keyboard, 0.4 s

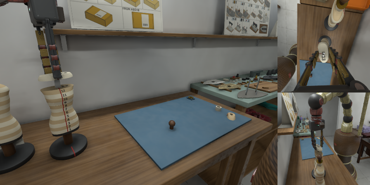R -242 82 409, 3 100 -3, -63 4 77, 40. Camera 355, 0 34 94, 100 -1 0

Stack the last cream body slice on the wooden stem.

> f22 z12
